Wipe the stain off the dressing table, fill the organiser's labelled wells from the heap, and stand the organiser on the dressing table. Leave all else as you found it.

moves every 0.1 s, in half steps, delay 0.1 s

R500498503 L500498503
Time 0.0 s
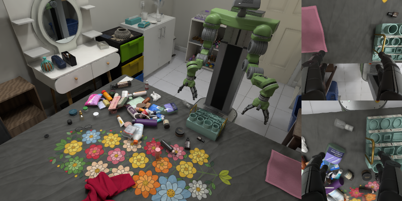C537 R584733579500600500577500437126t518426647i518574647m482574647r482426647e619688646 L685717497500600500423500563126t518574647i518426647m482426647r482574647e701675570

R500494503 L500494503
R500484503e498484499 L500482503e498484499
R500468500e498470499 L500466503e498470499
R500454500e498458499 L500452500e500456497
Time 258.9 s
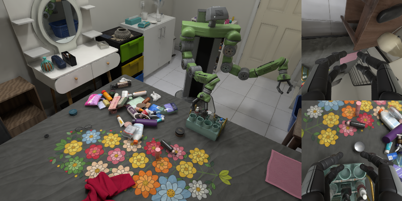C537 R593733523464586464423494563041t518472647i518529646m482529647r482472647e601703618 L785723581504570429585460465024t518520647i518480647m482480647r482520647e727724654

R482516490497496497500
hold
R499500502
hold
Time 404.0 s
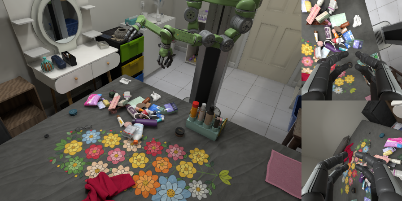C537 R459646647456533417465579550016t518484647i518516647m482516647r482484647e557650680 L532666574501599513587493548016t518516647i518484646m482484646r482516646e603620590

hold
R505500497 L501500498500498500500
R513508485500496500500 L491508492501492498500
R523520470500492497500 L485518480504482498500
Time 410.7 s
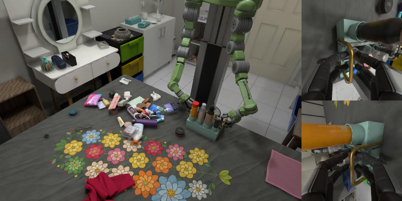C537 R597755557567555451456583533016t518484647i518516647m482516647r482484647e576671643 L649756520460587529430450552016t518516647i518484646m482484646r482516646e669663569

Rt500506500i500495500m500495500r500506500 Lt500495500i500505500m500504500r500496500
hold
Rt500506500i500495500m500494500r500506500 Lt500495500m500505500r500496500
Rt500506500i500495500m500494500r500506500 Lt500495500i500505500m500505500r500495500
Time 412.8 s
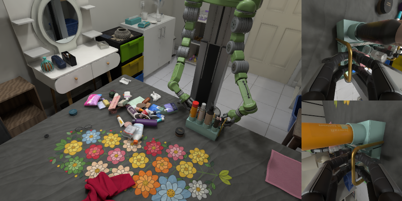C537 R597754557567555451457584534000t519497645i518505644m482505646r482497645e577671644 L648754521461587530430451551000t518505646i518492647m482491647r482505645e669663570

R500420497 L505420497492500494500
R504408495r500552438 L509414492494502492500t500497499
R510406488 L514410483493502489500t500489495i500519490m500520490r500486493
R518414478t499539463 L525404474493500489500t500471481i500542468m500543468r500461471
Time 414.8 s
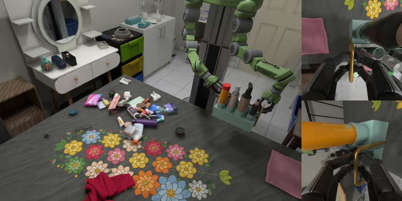C537 R632686518568554450457584532000t519504640i518510647m482507646r482498644e588650627 L682687480493600506421491560000t519506645i518498644m482496645r482504644e675632553

R527442468 L539436462492500491500
R522448474 L534444469492500491500
R518454478499502502500 L529450475
R512462486 L524458481494500495500
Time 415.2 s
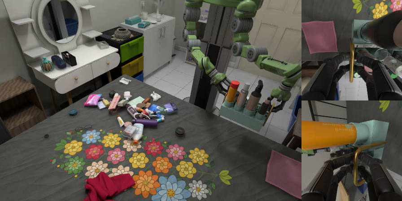C537 R638677511568554450457584532000t519505640i518510647m482507646r482498644e591645620 L689678473498600503421497561000t519506645i518498644m482496645r482504644e677626548

R508468491500502500500 L520462485494500495500
R502474494 L515470492
L510476498
R493488505
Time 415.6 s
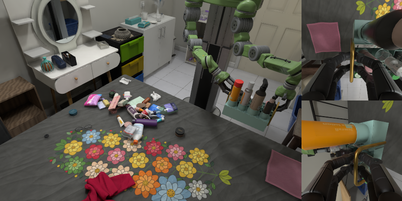C537 R640674508567554449457584532000t519505640i518510647m482507646r482498644e592643618 L691675470500600501421499561000t519506645i518498644m482496645r482504644e678624546

hold
hold
hold
B500499498
B501496490
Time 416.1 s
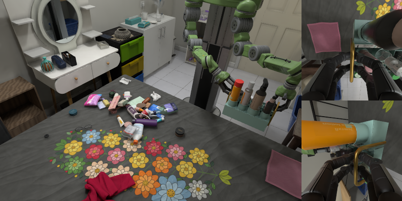C537 R640674508567554449457584532000t519505640i518510647m482507646r482498644e592643618 L691675470500600501421499561000t519506645i518498644m482496645r482504644e678624546

B503491478
B504486466
B505481455
B506477445
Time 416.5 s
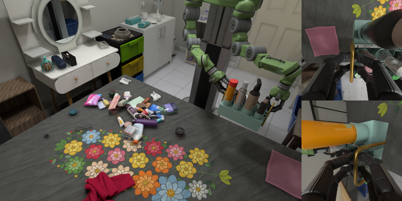C537 R630674509564554446459584535000t519505640i518510647m482507646r482498644e586643622 L679675469500600501424499565000t519506645i518498644m482496645r482504644e668623545

B507474437
B507471431
B507469425
B507467420
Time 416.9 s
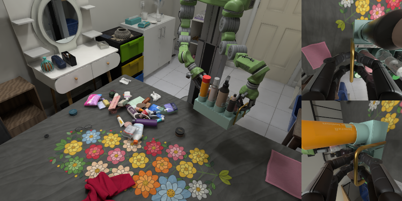C537 R593674518554554435466584541000t519505640i518510647m482507646r482498644e571643636 L634675469500600501437499577000t519506645i518498644m482496645r482504644e638624547

B507466419
B508466419
B508467420
Lt500454459 B507468423
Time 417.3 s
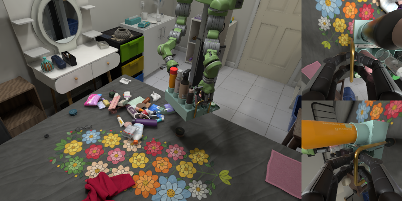C537 R544674542535554423478584549000t519505640i518510647m482507646r482498644e552643665 L571675485501600501459499591000t519506645i518498644m482496645r482504644e591624560

B507470428
L508484499 B507473435
B506477444
B505480453
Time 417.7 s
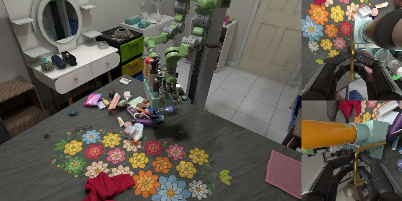C537 R512674570519554418488584552000t519505640i518510647m482507646r482498644e545643687 L526675508501600501479499598000t519506645i518498644m482496645r482504644e562624576

Rt500533469 B504485463
B503489474
B501494486
B501498493
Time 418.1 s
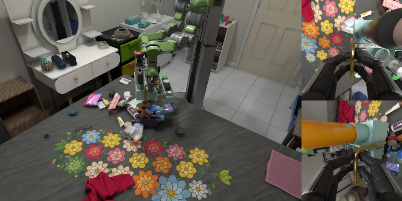C537 R499674584511554416493584553000t519505640i518510647m482507646r482498644e543643696 L507675521501600501488500599000t519506645i518498644m482496645r482504644e552624584

B504499490
B509498479
B514496466
B519494454
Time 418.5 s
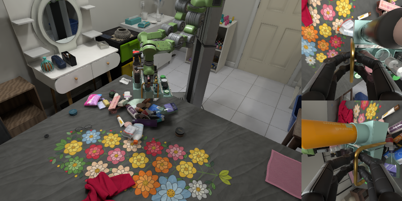C537 R495674588508554416495584554000t519505640i518510647m482507646r482498644e542643698 L501675524500600501491499600000t519506645i518498644m482496645r482504644e547624586

B523492444
B526490437
B529489430
B530489425
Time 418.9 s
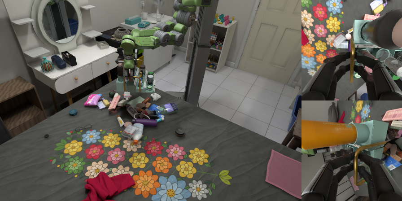C537 R470674609495554416504584554000t519505640i518510647m482507646r482498644e534643710 L466675546501600501507499600000t519506645i518498644m482496645r482504644e522624599

B532488420
B532488418
B533488418
B532488420
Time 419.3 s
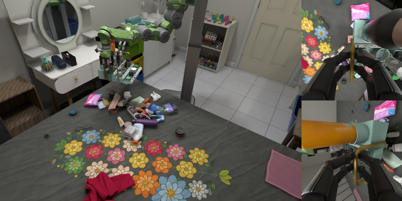C537 R439674650474554420517584551000t519505640i518510647m482507646r482498644e526643734 L419675590501600500532499595000t519506645i518498644m482496645r482504644e483624631

B531488424
B528489429
B525491436
B522492445
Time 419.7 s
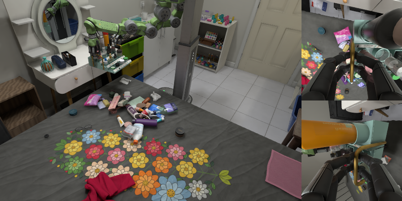C537 R422674686459554426526584547000t519505640i518510647m482507646r482498644e525643749 L391675631501600500550499587000t519506645i518498644m482496645r482504644e465624654

B519494454
B514495465
B509497476
B505498488
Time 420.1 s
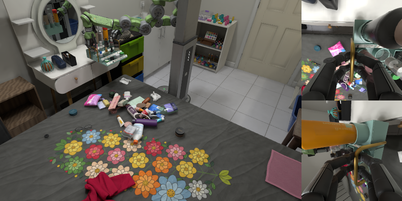C537 R415674715449554433533584542000t519505640i518510647m482507646r482498644e526643763 L376675665501600500562499579000t519506645i518498644m482496645r482504644e452624678

Rr500550440 B505500497
Rt499533469 B510500501
B518501501
B528500499
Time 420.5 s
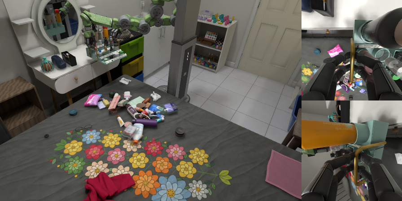C537 R414673718448554434533584542000t519505640i518510647m482507646r482498644e525643764 L375675668501600500563499578000t519506645i518498644m482496645r482504644e451624680

B537500499
B544500499
B549500500
B552500499
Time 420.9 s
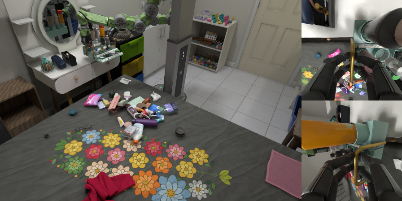C537 R403674727448554434534584542000t519505640i518510647m482507646r482498644e513643773 L363675678501600500563499578000t519506645i518498644m482496645r482504644e439624689

B554500500
B554500500
B553500500
B551500499
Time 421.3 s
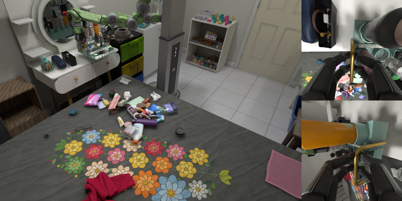C537 R383674743448554434534584542000t519505640i518510647m482507646r482499644e492643791 L344675693501600500563499578000t519506645i518498644m482496645r482504644e418624707

B547500499
B541500499
B534500500
B525500500
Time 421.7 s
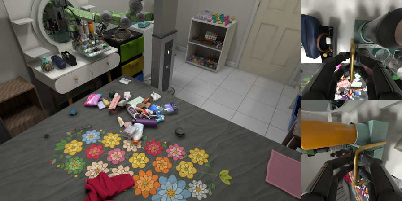C537 R369674755448554434534584542000t519505640i518510647m482507646r482499644e481643800 L330676705501600500563499578000t519506645i518498644m482496645r482504644e407624716

B516500500
B508500500
Rr500551440 Li500550441
hold
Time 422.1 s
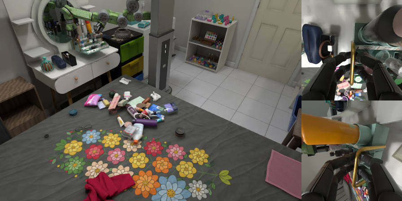C537 R364674758448554434534584541000t519506640i518511647m482506645r482498644e475643804 L324675709501600500563499577000t519507646i518499644m482495645r482503644e401624721

hold
hold
R502494504502502501500e494486498 L500488497499500502500
R497496503503504503500 L495490493500500503500
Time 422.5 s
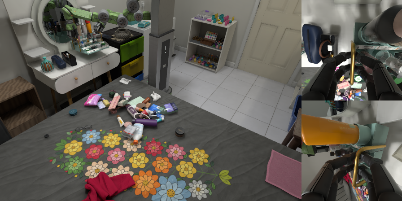C537 R364674758448554434534584541000t519506640i518511647m482506646r482498644e475643805 L325675709501600500563499577000t519507646i518499644m482495645r482503644e400624721

R487500503 L486492488
R475502505503500503500 L480496486500496503500
R462508505504496501500 L472500484
R454512506503496503500t500531470 L467506483500494503500
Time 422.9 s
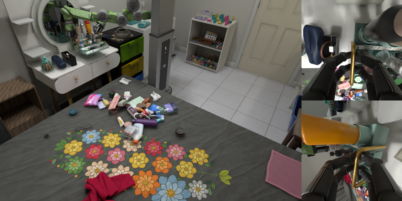C537 R362676756448554434535584541000t519506640i518512647m482506645r482498644e470640804 L322677707501600499563500578000t519507646i518499644m482495645r482503644e396622720

R455518504502496501500 L464514483500494503500
R465522502502496501500 L470518483500494503500
R483526502r500549441 L486520486499496504500i500549442
R499530504 L499522492
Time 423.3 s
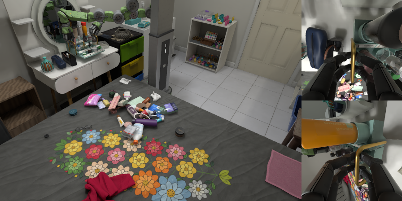C537 R352681757450554433533584543000t519506640i518511647m482508646r482500644e462636803 L314683705502600500561499579000t519507646i518499643m482495645r482504644e391621718

R508530506 L507522495
R506524508 L505518497
R505518507 L503512497
R505512507 L503506497
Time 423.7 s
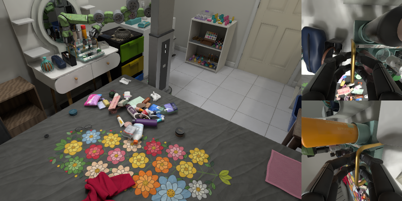C537 R351689756450554432533584543000t519506640i518511647m482508646r482500644e459637803 L314690704501600500560500580000t519507646i518499643m482495645r482504644e391624718

R506508508 L503500497
R509510508 L505498497
L504494498
Re492504501
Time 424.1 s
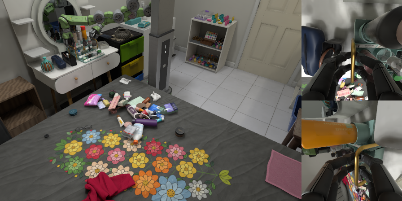C537 R351691756449554432532584543000t519506640i518511647m482508646r482500644e458638803 L314694704500600500560500580000t519507646i518499643m482495645r482504644e391625718

hold
hold
R508514506t499523482i500448455m500450457r500541462 L503498497t500461472i500543460m500547457r500455460
Rt499502499i500477489m500479490r500513492 L503496497t500485493i500518490m500520490r500481490
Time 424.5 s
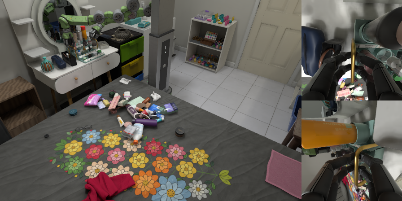C537 R351691756449554433532584543000t519506640i518511647m482508646r482500644e458638803 L314694704500600500560500580000t519507646i518499643m482495645r482504644e391625718

R509510508t500487505i500501499m500503500r500492502 L504492498t500501500i500500501m500500501r500500501
R511506509t500482505i500507499m500509500r500487502 L504490498t500501500i500499500m500499500r500501500
R511500509t500484504i500506499m500508500r500488501 L504488498t500501499i500499499m500499499r500501499
R511492509t500490502i500504500r500491501 L506484499t500501499i500499499m500499498r500500498
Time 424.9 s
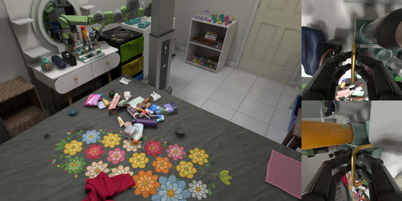C537 R351692757450554433533584543006t519491645i518513646m482512646r482491646e459639804 L313693704500600499560501580000t519511647i518497645m482493647r482507646e390625718

R514488512 L506476499t500504499i500493500m500494499r500504499
R517484517e514512509 L506470499t500505499i500490501m500492500r500505499
R522480521e518516510 L506460499t499505500i500489502m500493501r500505500
R524478525 L507454501t499503500
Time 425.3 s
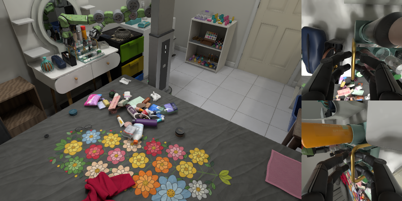C537 R353691760450554433533584543015t519485646i518516647m482516646r482485646e461640805 L313690704500600499560501580009t519516647i518491645m482489646r482515647e391624718

R524476528 L507456501t499500500i500497501e493482496
R522480526 L504462501t500498500
R514484517 L502472501r500500501
hold
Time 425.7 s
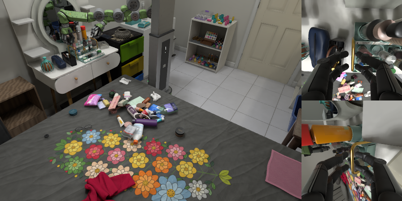C537 R358686765450554433533584543015t519485646i518516647m482516646r482485646e467643808 L314681704500600499560501580016t518516646i518484646m482485646r482516646e390619717

Lr500499500
hold
hold
Lm500499500
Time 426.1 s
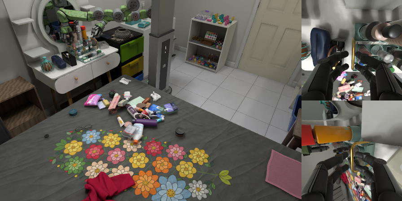C537 R358686766450554433533584543015t519485646i518516647m482516646r482485646e467643808 L313681704500600499560501580015t518516646i518484646m482485646r482515647e390619717

R504496501 L509496502
hold
R504496501 L507498501
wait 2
L504496501
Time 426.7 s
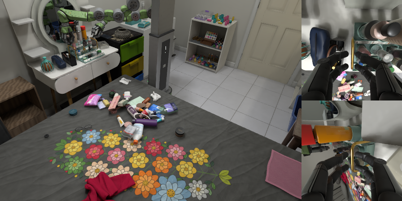C537 R358686766450554433533584543015t519485646i518516647m482516646r482485646e467643808 L314681704500600499560500580015t518516646i518484646m482484646r482515647e391620718

R513490500t500493500i500506500m500506500r500494500 L510486498t500506500i500494500m500494500r500506500
R528480500t500488500i500512500m500512500r500488500 L517470488t500512500i500488500m500488500r500512500
R547466503t500484500i500516500m500516500r500483500 L527452481t500516500i500483500m500484500r500517500
R559456505t500483500i500518500m500518500r500482500 L536438475t500517500i500482500m500482500r500518500
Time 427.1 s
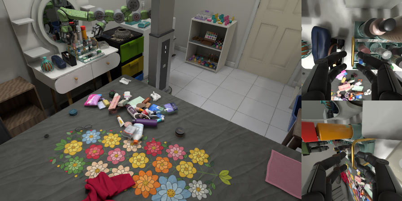C537 R361683766450555433533584544031t519476646i518523647m482523646r482477646e470645808 L316677702500600499560501580030t518524646i518477646m482477646r482523647e392619717

R565450507e527510502 L539432475501500498500e517490486
R562452507500498500500 L538434477
R555460506i500503500e524506502 L529444480e510486488
R540472505 L523460485
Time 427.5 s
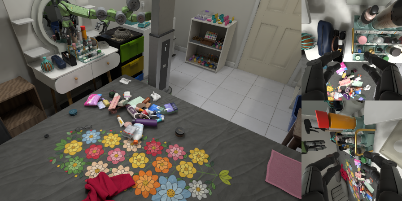C537 R374674767450555433533584544059t519462646i518538647m482537646r482463646e481648808 L323664697500600500560500580059t518538646i518463646m482463646r482537647e396617715

R526480503 L516474490
L508486496
hold
hold
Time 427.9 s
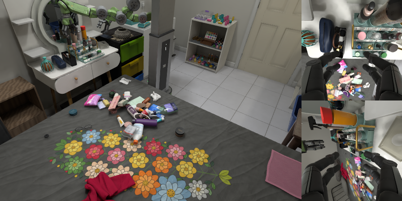C537 R378670768450555433533584544060t519462646i518538647m482538646r482462646e486649808 L325659696500600500560500580060t518538646i518462646m482462646r482538647e398615714

R503498500
hold
hold
hold
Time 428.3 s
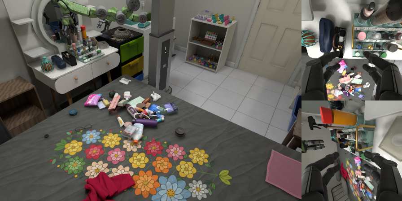C537 R378670767450555433533584544060t519462646i518538647m482538646r482462646e486649808 L325659696501600500560500580060t518538646i518462646m482462646r482538647e398614714

hold
hold
hold
hold
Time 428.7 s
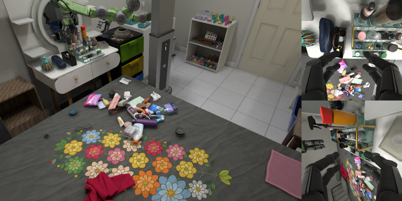C537 R378670767450555433533584544060t519462646i518538647m482538646r482462646e486649808 L325660696501600500560500580060t518538646i518462646m482462646r482538647e398614714

done
